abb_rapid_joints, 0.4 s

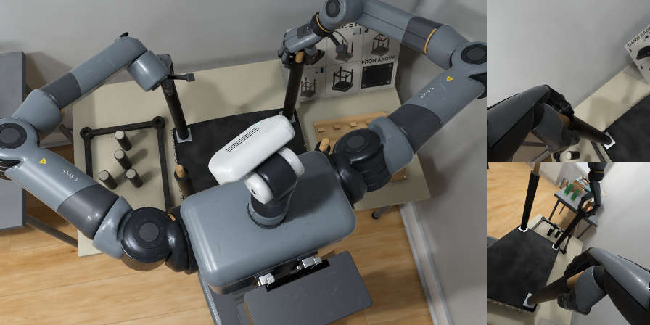R joints 57 95 -77 101 -53 50 113, 485 -292 463, -4 -10 -99, 36 93 -11, 32, tips 17 23 124, 26 73 125, 6 71 125, -14 64 121. L joints 92 61 -96 103 -108 50 -122, 551 71 463, -9 2 -100, -97 23 9, 30, tips 18 -24 123, 26 -69 124, 6 -70 125, -14 -63 121. Torso joints 687. Base. Camera -111 105 1550, 32 -12 -94, -37 -93 0
T_ROB_R: MoveAbsJ [57.2,94.6,-77.0,100.5,-52.6,50.4,112.6], vmax, fine, tool0;
T_ROB_R: g_MoveTo 32.4;
T_ROB_R: Set_thumb [16.8,22.9,123.7];
T_ROB_R: Set_index [25.9,72.7,125.2];
T_ROB_R: Set_middle [5.6,70.9,125.1];
T_ROB_R: Set_ring [-14.1,64.3,121.2];
T_ROB_L: MoveAbsJ [92.2,60.8,-96.1,102.5,-108.0,49.8,-122.3], vmax, fine, tool0;
T_ROB_L: g_MoveTo 29.6;
T_ROB_L: Set_thumb [17.7,-23.7,123.3];
T_ROB_L: Set_index [25.6,-69.4,124.5];
T_ROB_L: Set_middle [5.6,-70.2,125.0];
T_ROB_L: Set_ring [-14.1,-63.5,120.9];
Set_torso [686.6];
Set_base [0.0,0.0,0.0];

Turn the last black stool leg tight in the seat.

T_ROB_R: MoveAbsJ [61.4,79.3,-75.0,83.8,-55.4,83.9,67.6], vmax, fine, tool0;
T_ROB_R: g_MoveTo 42.1;
T_ROB_R: Set_thumb [17.2,16.6,123.7];
T_ROB_R: Set_index [25.9,78.1,125.1];
T_ROB_R: Set_middle [5.6,76.2,125.1];
T_ROB_R: Set_ring [-15.3,71.9,121.2];
T_ROB_L: MoveAbsJ [92.2,61.0,-96.1,102.6,-107.5,49.4,-123.2], vmax, fine, tool0;
T_ROB_L: g_MoveTo 14.4;
T_ROB_L: Set_thumb [13.8,-45.6,116.4];
T_ROB_L: Set_index [24.6,-55.7,120.7];
T_ROB_L: Set_middle [5.6,-61.4,122.5];
T_ROB_L: Set_ring [-14.2,-63.4,120.9];
Set_base [-0.1,0.0,0.0];
